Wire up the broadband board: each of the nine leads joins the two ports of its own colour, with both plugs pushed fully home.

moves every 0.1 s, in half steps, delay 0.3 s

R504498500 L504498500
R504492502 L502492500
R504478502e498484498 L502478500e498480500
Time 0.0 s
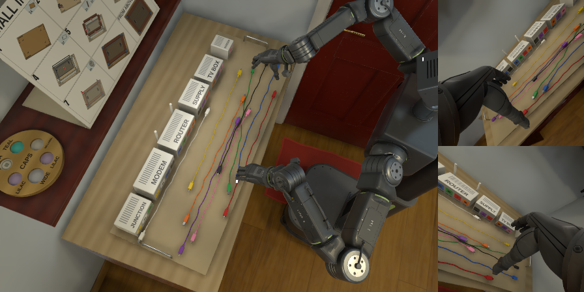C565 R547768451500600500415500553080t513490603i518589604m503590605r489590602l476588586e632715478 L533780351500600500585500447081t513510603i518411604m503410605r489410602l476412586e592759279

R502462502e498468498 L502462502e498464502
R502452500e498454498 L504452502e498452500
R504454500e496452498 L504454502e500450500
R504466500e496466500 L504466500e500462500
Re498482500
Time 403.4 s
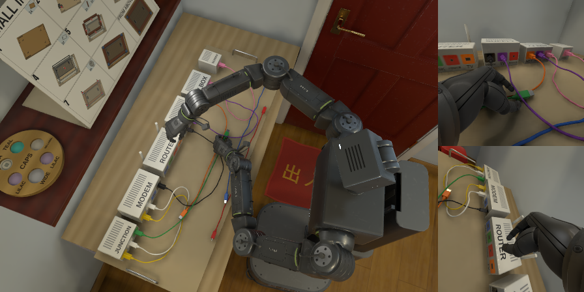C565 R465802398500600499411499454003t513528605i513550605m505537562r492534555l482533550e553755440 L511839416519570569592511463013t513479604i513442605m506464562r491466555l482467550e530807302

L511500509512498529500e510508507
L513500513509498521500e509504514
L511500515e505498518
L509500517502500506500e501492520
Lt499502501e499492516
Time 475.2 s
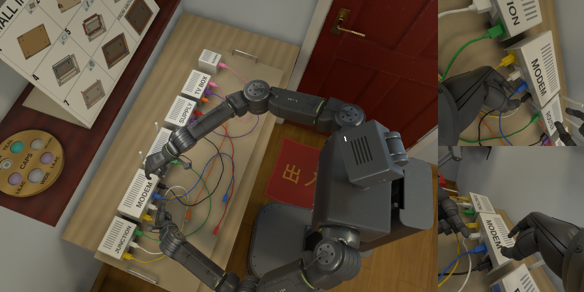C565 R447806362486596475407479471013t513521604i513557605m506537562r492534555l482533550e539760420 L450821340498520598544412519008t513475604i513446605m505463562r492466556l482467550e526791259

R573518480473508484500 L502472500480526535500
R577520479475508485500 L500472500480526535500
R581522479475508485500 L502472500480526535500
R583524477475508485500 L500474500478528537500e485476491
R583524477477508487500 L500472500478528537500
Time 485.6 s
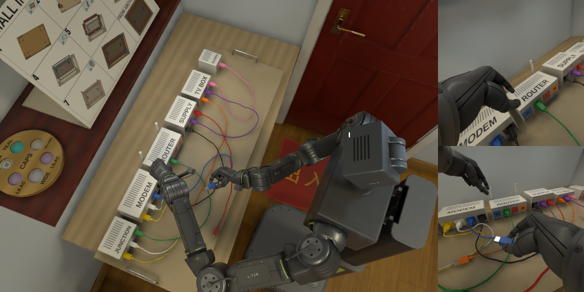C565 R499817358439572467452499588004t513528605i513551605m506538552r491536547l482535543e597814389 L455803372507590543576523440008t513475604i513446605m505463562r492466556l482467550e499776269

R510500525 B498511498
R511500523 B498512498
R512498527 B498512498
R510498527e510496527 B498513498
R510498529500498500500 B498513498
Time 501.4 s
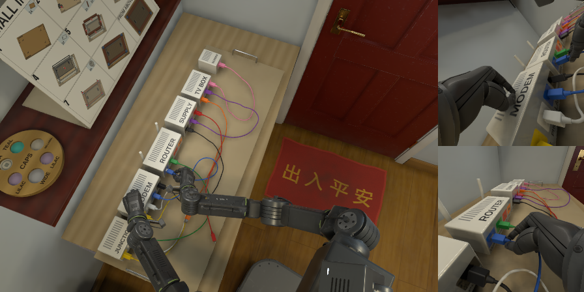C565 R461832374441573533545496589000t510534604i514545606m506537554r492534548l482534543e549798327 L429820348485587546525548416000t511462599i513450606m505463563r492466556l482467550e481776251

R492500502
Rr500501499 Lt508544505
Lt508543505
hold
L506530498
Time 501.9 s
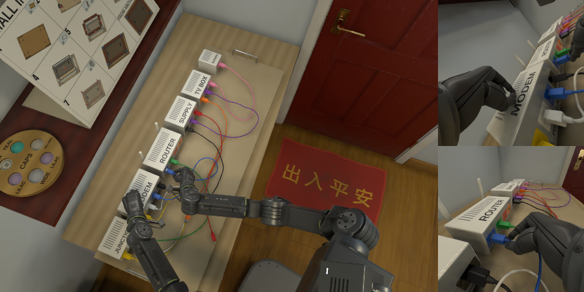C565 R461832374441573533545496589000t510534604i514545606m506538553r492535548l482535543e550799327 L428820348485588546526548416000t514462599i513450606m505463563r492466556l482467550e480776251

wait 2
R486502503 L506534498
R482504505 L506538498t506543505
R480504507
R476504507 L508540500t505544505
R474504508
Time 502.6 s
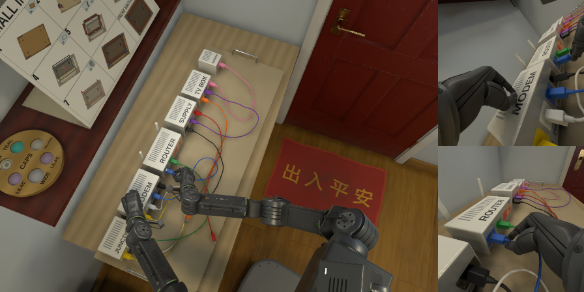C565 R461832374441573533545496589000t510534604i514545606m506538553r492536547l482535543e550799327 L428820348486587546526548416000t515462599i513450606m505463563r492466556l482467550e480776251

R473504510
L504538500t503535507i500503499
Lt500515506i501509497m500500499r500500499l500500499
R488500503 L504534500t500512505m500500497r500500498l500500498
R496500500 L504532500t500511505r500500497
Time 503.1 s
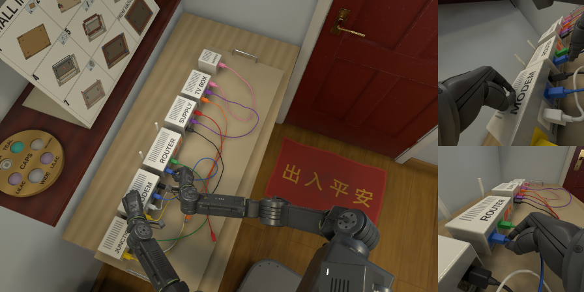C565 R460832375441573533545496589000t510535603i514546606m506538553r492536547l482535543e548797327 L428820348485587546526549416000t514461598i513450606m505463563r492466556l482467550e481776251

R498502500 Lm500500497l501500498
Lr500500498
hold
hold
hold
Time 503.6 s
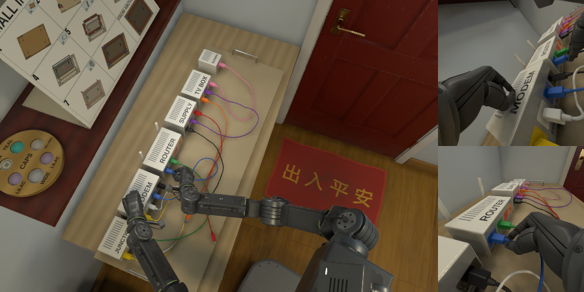C565 R460832375440573533544496590000t510535603i514545606m506538553r492536547l482535543e550798328 L428820348486587547526549417000t514460598i513449606m505463559r492466553l482467548e480776250

R496500500t503514494i503483492r500500501l500500501 L502518500r500499500
R498500500t503503498i501494497m500499504r500500503l500500502 L502508500
R500500500t502491500i499507499m500500505r500498507l501498505 L502492500
R500496500t502487501i499512500m500498507r500499505l501498506 L504476498
R510476493t502487501i499513500m500500503l500499503 L510458495e468476466
R517456489500498502500t501490501i499512500m500500502r500500502l500500501 L516442491t499506503i500503499
R521450487500488502500t500497501i499504500m500500502l500500501 L527436484t499504503i499493502m500500502r500500502l500500501
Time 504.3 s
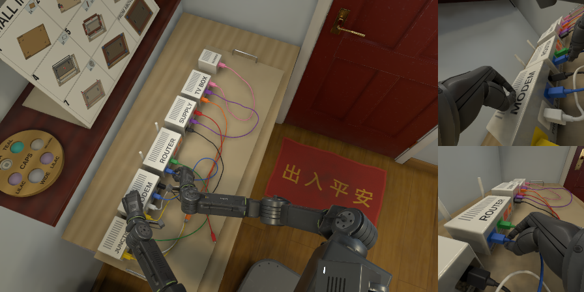C565 R460833375440573533544496590000t512531603i514547605m506537557r492534552l482534546e551799328 L428820348486588545526547416000t514462599i514454604m505463559r492466552l482467547e478776248

R517462491500484500500i500499500 L531446482
R510480495500486500500t500502500r500500501 L525466486l500500501
Rm499501501l500500501 Lm500500502r500500502l500500502
R502498500
hold
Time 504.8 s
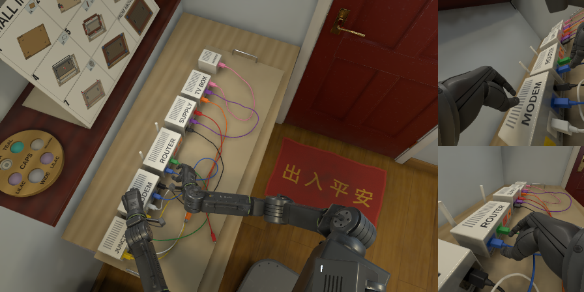C565 R463825374438573529539496592014t513520605i513559605m506536561r492534554l482533549e556801330 L431809346486588545526547415002t513472604i513451605m505463560r492466554l482467548e471771239

hold
R506494498500498500500 L510492495
R508492498500494500500 L516488493
R508488498500482500500 L523478489r500501500
R508484500500468500500 L531470484
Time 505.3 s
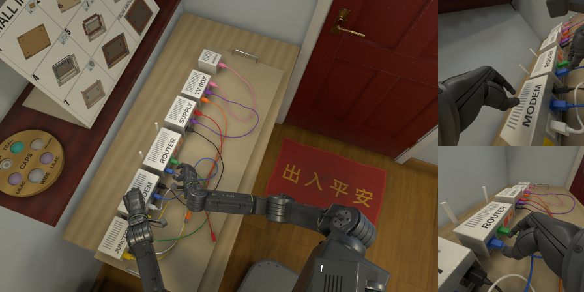C565 R463825374437573527537496593013t513522605i513558605m505537562r492534555l482533550e557802330 L432808346486588545526547415003t513472605i513450605m505463562r492466555l482467550e471771238

R508482500500458500500 L537468480
R510480501498452500500 L537472478
R508480500498450500500 L535482480
R508482500498450500500 L529490482
R508482498500450502500e545482553 L519496487
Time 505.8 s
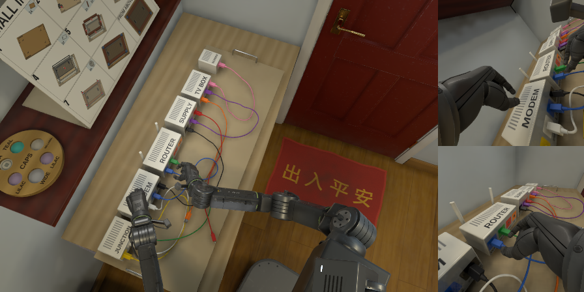C565 R464822373434573515519497598013t513522605i513558605m505537562r492534555l482533550e565803335 L437804343486588545526547415003t513472605i513450605m505463562r492467556l482467550e469772232

R510482495498452502500
R512482493498452500500
R514482491498450500500 L504498498
R513484489498450500500
R515484485498450502500
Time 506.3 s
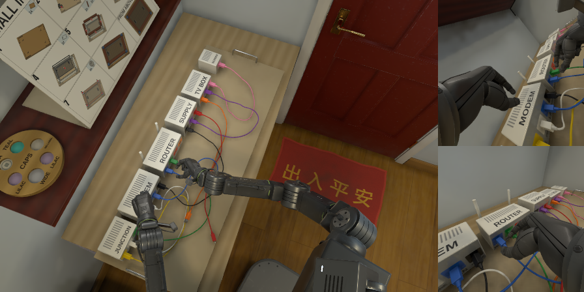C565 R465819372433573491484498599013t513522605i513558605m505537562r492534555l482533550e574800345 L441802341486588545526547415003t513472605i513450605m505463562r492467556l482467550e469774228

R515484483498452500500
R517486479498452500500
R517486477498450500500
R519488475498450500500
R520488471498450500500
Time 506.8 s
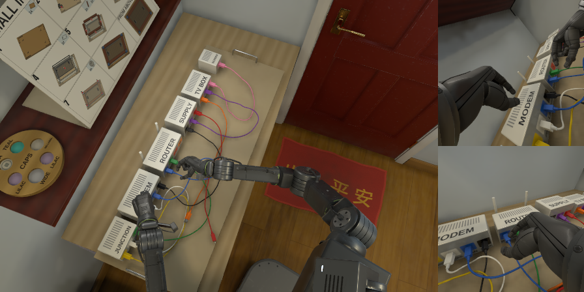C565 R468816369440573467451499587013t513522605i513558605m505537562r492534555l482533550e582793355 L441802341486588545526547415003t513472605i513450605m505463562r492467556l482467550e469774228

R522488469498452500500
R522488465498452500500
R524490463498450500500
R526494458498450500500
R527498454498450500500
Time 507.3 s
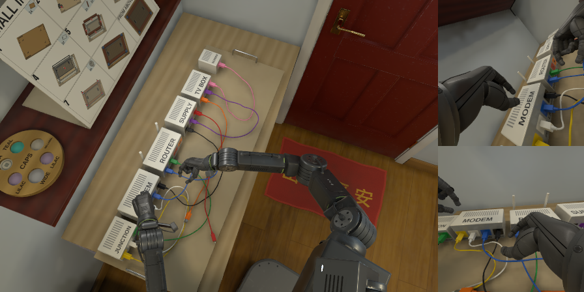C565 R472814362455573448424499565013t513522605i513558605m505537562r492534555l482533550e585786362 L441802341486588545526547415003t513472605i513450605m505463562r492467556l482467550e469774228

R527500450498450500500
R529502448498450500500
R531506444498450500500
R533510442498450500500
R535514440498450500500
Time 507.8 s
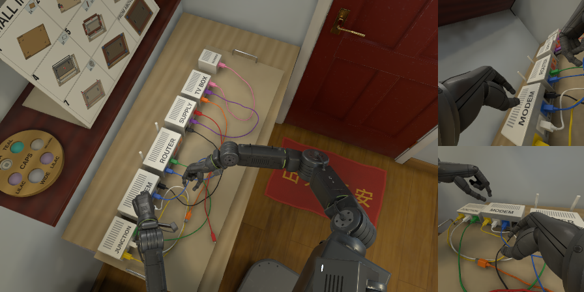C565 R478813353476572435406500534013t513522605i513558605m505537562r492534555l482533550e585784363 L441802341486588545526547415003t513472605i513450605m505463562r492467556l482467550e469774228

R536518438498452500500
R540520434498452500500
R540524432498452500500
R538524434498456500500
R536524438498464500500e488508493
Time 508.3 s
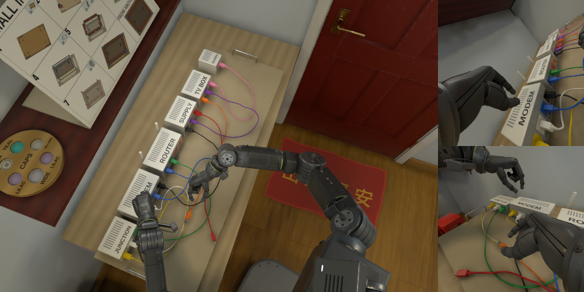C565 R486816341500571430400500500013t513522605i513558605m505537562r492534555l482533550e583787361 L441802341486588545526547415003t513472605i513450605m505463562r492467556l482467550e469774228

R533522446500476500500e502508494
R529520452
R522514467
hold
hold
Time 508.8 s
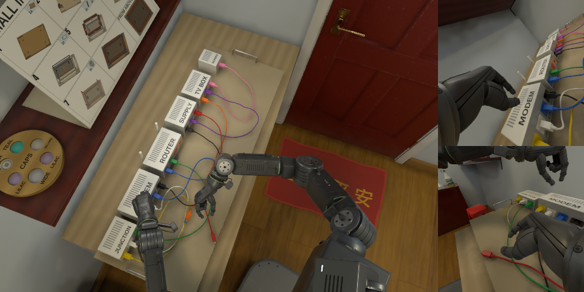C565 R494821329518571432403500474013t513522605i513558605m505537562r492534555l482533550e582789359 L441802341486588545526547415003t513472605i513450605m505463562r492467556l482467550e469774228

hold
hold
hold
hold
R502498496 L504496496
L506496496
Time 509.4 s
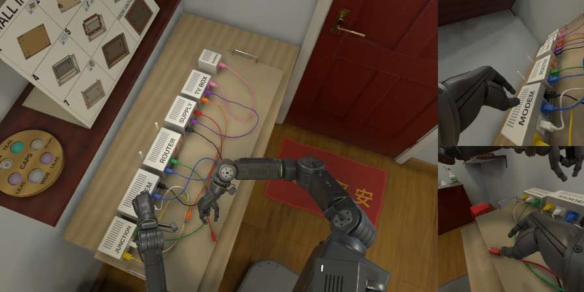C565 R496823326519571432404500473013t513522605i513558605m505537562r492534555l482533550e584790359 L441802341486588545526547415003t513472605i513450605m505463562r492467556l482467550e469774228

R502498496 L506496496
hold
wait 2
R503514488
R507532476502500500500
R510550463506500502500
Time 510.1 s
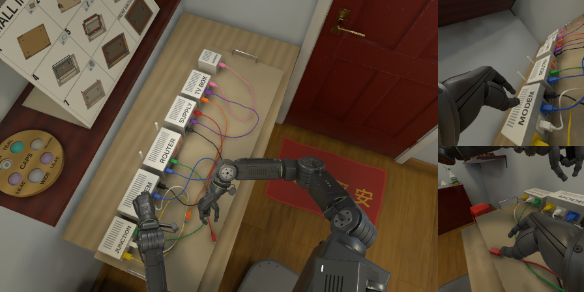C565 R496823325519571432404500473013t513522605i513558605m505537562r492534555l482533550e584790359 L441802340486588545526547415003t513472605i513450605m505463562r492467556l482467550e469774228

R512560459
R512560459506500502500
R510556463
R506544472
R507534480
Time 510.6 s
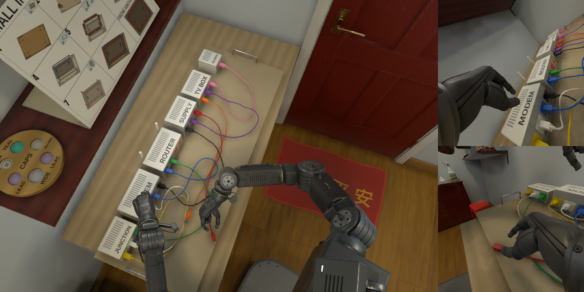C565 R497833319519573434404500473013t513522605i513558605m505537562r492534555l482533550e585793356 L441802340486588545526547415003t513472605i513450605m505463562r492467556l482467550e469774228

R503520488
R504508492
hold
Rt500503500i500498500 L502498498
Rt500505500i500496500
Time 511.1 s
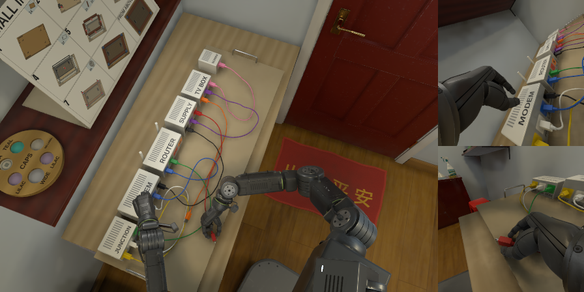C565 R498839315518573435404500473013t513522605i513558605m505537562r492534555l482533550e585796353 L441802340486588545526547415003t513472605i513450605m505463562r492467556l482467550e469774228

hold
Rt500505500i500496500
Rt500505500i500496500
Ri500496500
Rt500501500i500498500
Rt500505498i500495498
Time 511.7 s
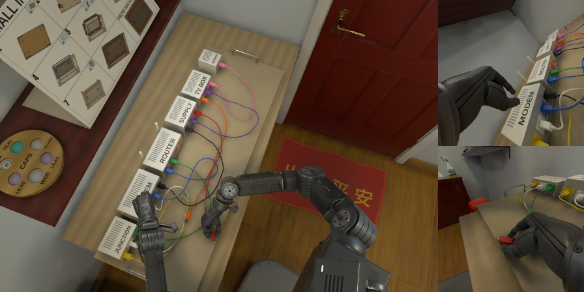C565 R498839315518573435404500473005t513527605i513553605m505537562r492534555l482533550e586796353 L441802340486588545526547415003t513472605i513450605m505463562r492467556l482467550e469774228

Rt500509497i501491497m500500498r500500498l500500498
Rt501512496i502489496m500500497l501500498
Rr500500498
Rt501512496i502489496m500500497r500500498l501500498
R500498500r500500498
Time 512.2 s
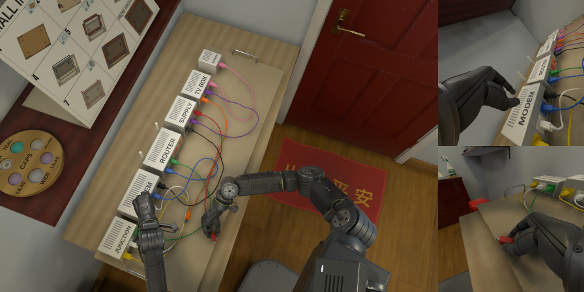C565 R498839315518573435404500473002t513529604i513551605m505537561r492534554l482533549e586796353 L441802340486588545526547415003t513472605i513450605m505463562r492467556l482467550e469774228

R498484504m500500497r500500498l500500498
R499468510
R499452512500502500500m500500498r500500498l500500498
R499442512498506500500m500500498r500500498
R499444510496514498500
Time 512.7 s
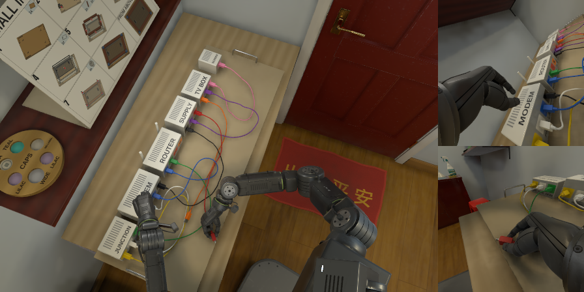C565 R498838316518573435404500473002t513529604i514551605m505537557r492534551l483533546e586796354 L441802340486588545526547415003t513472605i513450605m505463562r492467556l482467550e469774228

R500450508494524496500m500500498r500501498l500501498
R502454506492532494500
R504454504492538492500e535480520
R504450502490540493500
R504448500490540493500t502512496m500501499r499501499l500501499
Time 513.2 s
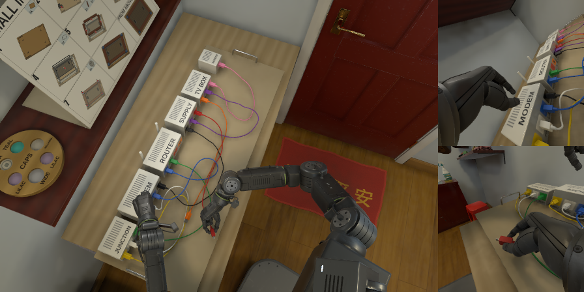C565 R497828318513572432402501482002t513529604i514551605m505537554r492534548l482534544e589792357 L441802340486588545526547415003t513472605i513450605m505463562r492467556l482467550e469774228

R504450500490536495500
R504456500492532494500
R502470500
R502482498498512498500
hold
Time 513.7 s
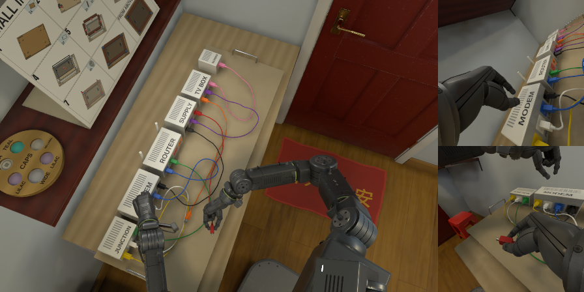C565 R497818319497567426401506509002t513529604i513551605m505538553r491536547l482535542e597788361 L441802340486588545526547415003t513472605i513450605m505463562r492467556l482467550e469774228

hold
hold
hold
R497498524498508498500t502518493i502483494l500500501 L492500502
R495496554496516496500t503525488i504477489 L481502509
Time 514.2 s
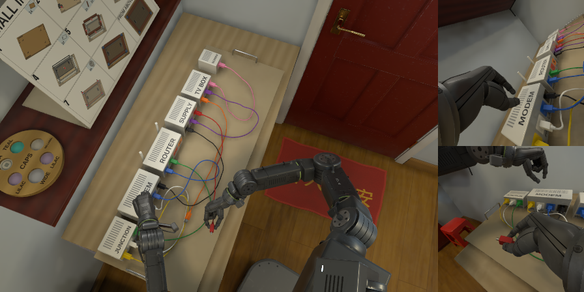C565 R497815319492566425402507517002t513529604i513551605m505538553r491536547l482535542e598787361 L441802340486588545526547415003t513472605i513450605m505463562r492467556l482467550e469774228

R491494589494528494500i505476489 L469506518502500500500
R488494609492536492500 L463512522
R487494621490542493500t503524489 L459522522
R485494623490546493500i505475488 L459532522
R485496619489548491500 L463544516
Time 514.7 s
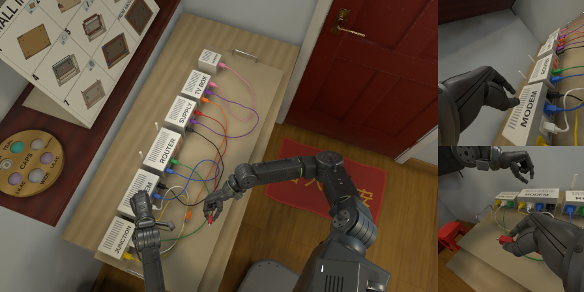C565 R496814331484564424405511529001t513531604i513551605m505538553r491536547l481535543e600785363 L437803343487588545526547416003t513472605i513450605m505463562r492467556l482467550e469772232

R485496613489548491500 L471552512
R484498605489550491500 L478552507
R484498597491550490500 L486550505
R485500589491550490500 L494544502
R485502581491548490500 L500538500
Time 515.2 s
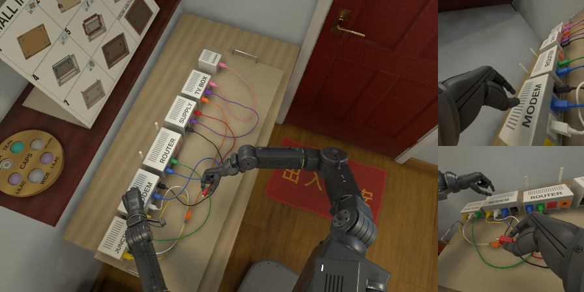C565 R492813356464559428420521557001t513531604i513551605m505538553r491536547l481535543e601782364 L430812347487588545526547416003t513472605i513450605m505463562r492467556l482467550e473772242

R484502571489548491500 L502530498
R484502563489548491500 L502524496
R481506555489550491500 Lt500506501
R481510547489550491500 L502516498t499509502
R481510543489550491500 Lt499513504
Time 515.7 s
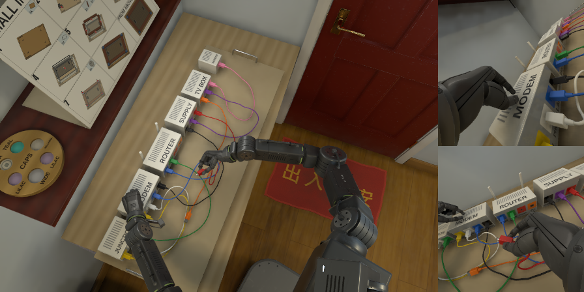C565 R488813373444557440446530579001t513531604i513551605m505538553r491536547l481535543e599782365 L429818348486588546526548416000t513465603i513450605m505463562r492467556l482467550e478775247

R480510535489548491500 Lt498515505
R480512533489548491500 Lt498518505
R480516531489548491500 Lt498520505
R480518529489550491500e457516486 Lt498522505
R479520525491550490500 Lt498524505
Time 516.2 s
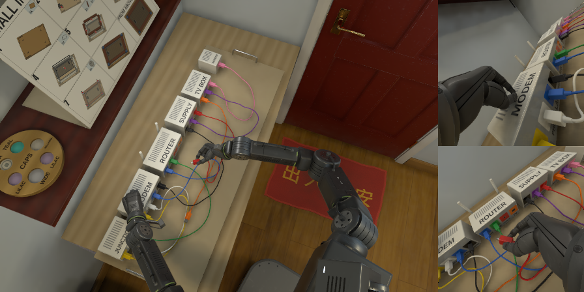C565 R484816383430557457478540589001t513531604i513551605m505538553r491536547l481535543e593785363 L429819348486588546526548416000t514462601i513450605m505463562r492467556l482467550e478775248

R477522523491550490500 Lt498525505
R477524521489548491500 Lt498527505
R477526517489546491500 Lt498528505
R477528517491544490500 Lt497530504
R473536518494534492500 Lt497531504
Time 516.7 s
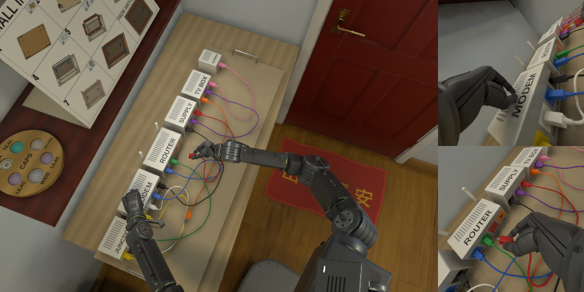C565 R479820389423560479512547587001t513531604i513551605m505538553r491536547l481535543e583789359 L428819348486588546526548416000t514464602i513450605m505463562r492467556l482467550e478775248

R469542520496524494500 Lt497532504
R469544518 Lt497533503
R471542514 Lt498534502
R481530509 Lt498536502
Lt498536502
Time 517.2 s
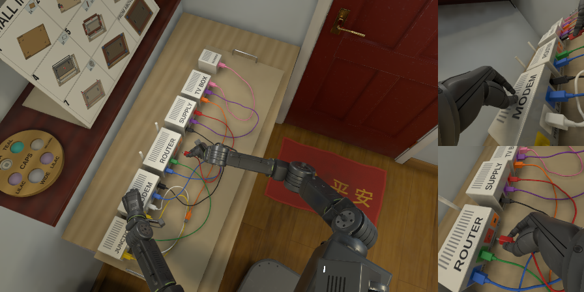C565 R474828394422563493533550580001t513531604i513551605m505538553r491536547l481535543e571791354 L429818348486588546526548416000t513466604i513450605m505463562r492467556l482467550e478775248

Lt497537502
Lt497536502
R498500498t502524489
Lt498535502
R494500500 Lt498534501
R490500503500500498500
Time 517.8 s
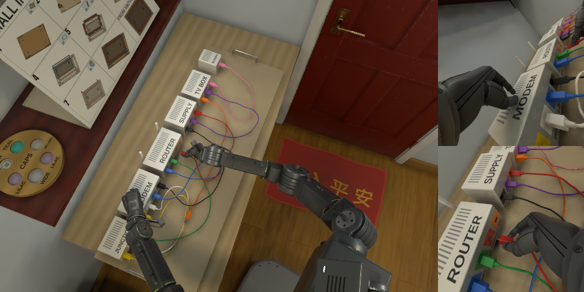C565 R471831395422563494534550579001t513531604i513551605m505538553r491536547l481535543e568791353 L428818349486588546526548416000t513467603i513450605m505463562r492467556l482467550e478775248

R486500503 Lt499533502
R486500503498502498500 L504518492
R486500503 L504518492
R488500503 Lt498534503
R490498503 Lt498535503
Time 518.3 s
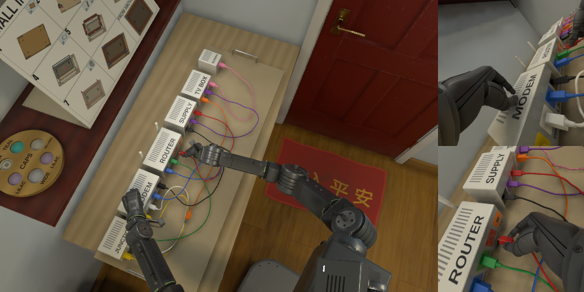C565 R470832396423563494534550579001t513531604i513551605m505538553r491536547l481535543e566790352 L428818349486588546526548416000t513467602i513450605m505463562r492467556l482467550e478775248

R492500502
R492500502 Lt498536503
R490500501 Lt498537503
R492500500 Lt498538503
hold
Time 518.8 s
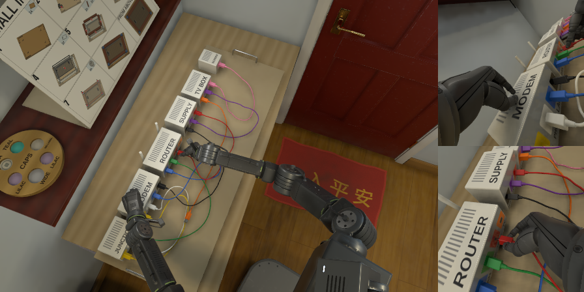C565 R468832397423563494535551579001t513531604i513551605m505538553r491536547l481535543e563789352 L428818349486588546526548416000t514467602i513450605m505463562r492467556l482467550e478775248

hold
hold
R494498498498506496500
R492498498498512492500
R490496499495514490500 L504522492
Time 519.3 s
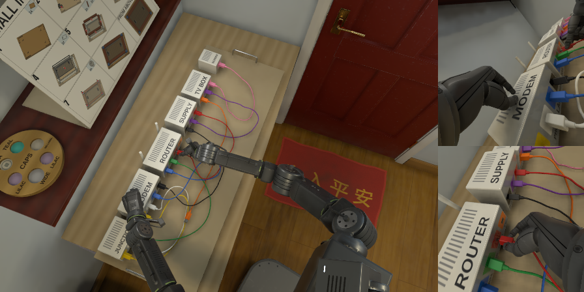C565 R467832397423563494535551579001t512531604i513551605m505538553r491536547l481535543e562788352 L428818349486587546526548416000t513467603i513450605m505463562r492467556l482467550e478775248

R488498499498514492500 Lt499538502
R486498499498514492500 L504524492
R484498497498514492500
R484498497498514492500
R482498495498512494500t507523490 L502526494t500538501
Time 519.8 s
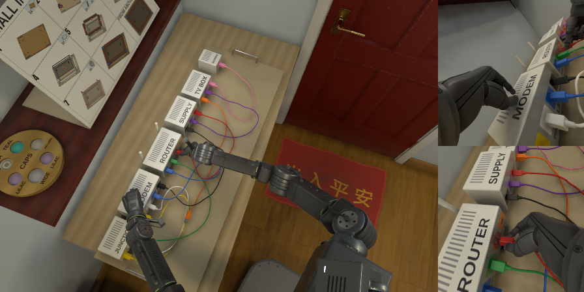C565 R467831397426567498544550574001t510531604i513551605m505538553r491536547l481535543e557786350 L429818349486587547526549416000t513466603i513450605m505463562r492467556l482467550e478775248

R482500495498508496500
R480500497 Lt501537502
Rt509523490
Lt501538503
R488500499500500500500
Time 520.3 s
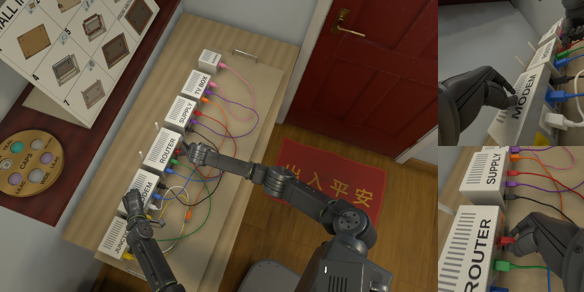C565 R465831397429570503552550569001t509532603i513551605m505538553r491536547l481535543e552784348 L429819349486587546525549416000t513466602i513450605m505463562r492467556l482467550e479775249

Lt502539503
hold
hold
R494502500t504511496i502486495 Lt502539503
R500504502500500500500t501500500i500499500
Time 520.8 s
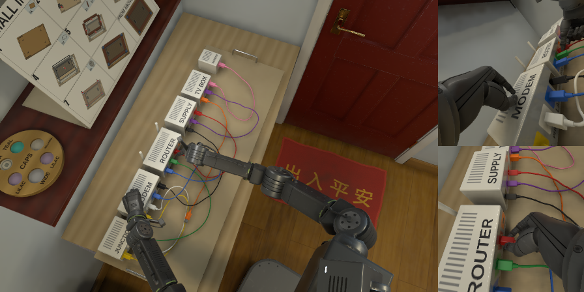C565 R465831397429571503553549569001t510532603i513552605m505538553r491536547l481535543e551783348 L429819348486587546526549416000t513466602i513450605m505463562r492467556l482467550e479775249

R500504504t500499500i500501500 Lt503539503
R502504502t500499500i500501500
R510504497502492504500t500499500i500502500
R520504493505484510500t501501500i500500499e553526519
R527504488505478514500t501499500i500501500 Lt500539503
R529504488505476514500i500499500
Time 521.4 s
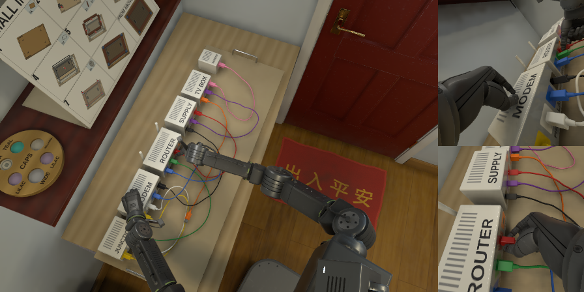C565 R465831397429570503552549570004t510529604i513554605m505538553r491536547l481535543e552784349 L428819348486587547526549417000t515466602i513450605m505463562r492467556l482467550e478775249

R521504491503482510500t500500499 Lt499539503
R512502495502490506500t500499499m500500501r500500501
Rt501497500m500498503r500500503l500499503
Rm500499506r500499503l501498504
Rt502498501m500499504r500498505l500499503
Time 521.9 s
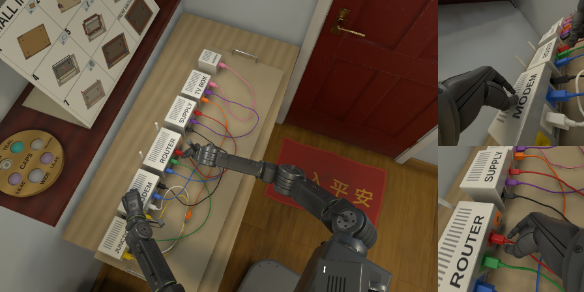C565 R470832395424565495538551577005t510528603i513554605m505538553r491536547l481535543e564789352 L428818348486587547526549416000t514466602i513450605m505463562r492467556l482467550e478775249

Ri500501500r500499504l501498503 Lt499539502
Rt501499501m500499503r500499504
Rr500500502l501499502
R496502500m500499503r500500502
Rm500500502
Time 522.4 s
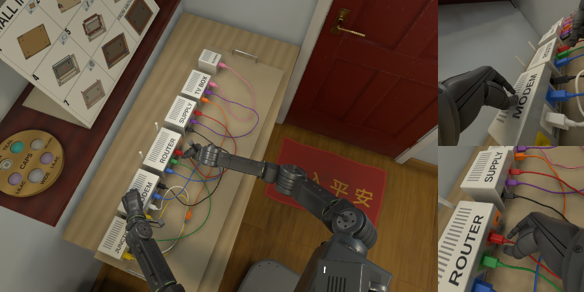C565 R470832395424564495538551578007t512525604i513555605m505536558r491534554l482532548e565789352 L428818348486587547526549416000t514466602i513450605m505463562r492467556l482467550e478775249

Rl500500501 Lt499539502
Rm500501501 Lt498539502
Rm500501501
hold
Lt499538504
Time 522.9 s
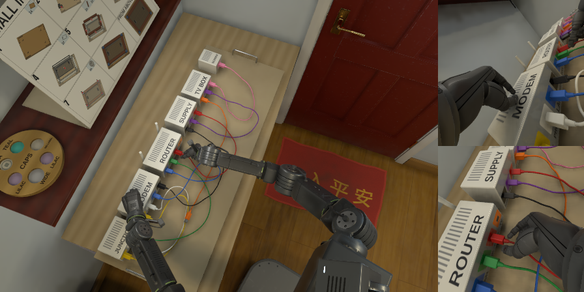C565 R470832395424564495538551578008t512524605i513555605m505536561r491534555l482532550e565789352 L428819349486587546526548416000t514466601i513450605m505463562r492467556l482467550e479775249

hold
Lt500537504
hold
Rt500506500i500495500 Lt500538503
L504526494
Rt500506500i500495500
R500502500t500505500i500495500 L506530494
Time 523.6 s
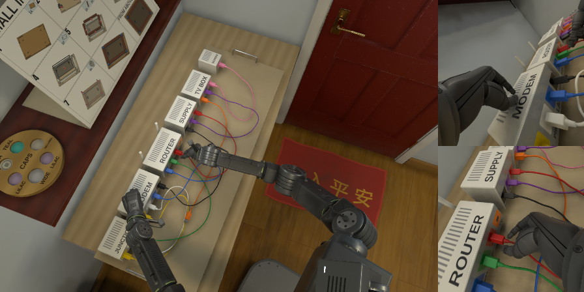C565 R470832395424564495538551578008t512525605i513555605m505536562r491534555l482532550e565789352 L428819348486587546526549416000t514466602i513450605m505463562r492467556l482467550e479775249

Rt500505500i500495500
Rt500505500i501494500 Lt499539503
Rt501504499i501496499
Rt501508496i502492496m500500499r500500499l500501499
R494500500t502517494i503484494m500500497r500500497l501500498 Lt499540503
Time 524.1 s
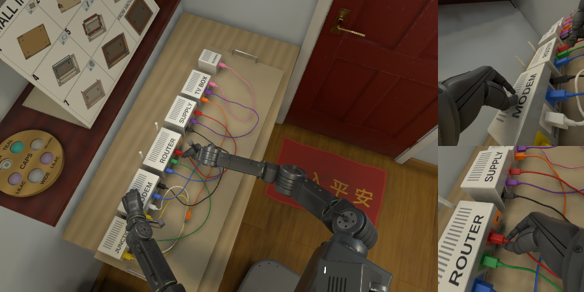C565 R470832395424564495538551578000t512532605i513548606m505536562r491534555l482532550e565789352 L428819348486587547526549417000t514465601i513450605m505463562r492467556l482467550e479775249

R492498498t502518494i503483494 L504530496
R488496497t501517494i502482494m500500497l501500498 L504532496
R484498499t501517493i499481492m500500497r500500498l501500498 L504534496
R480496501r500500498
R482500503m500500497r500500498l500500498 L502536496
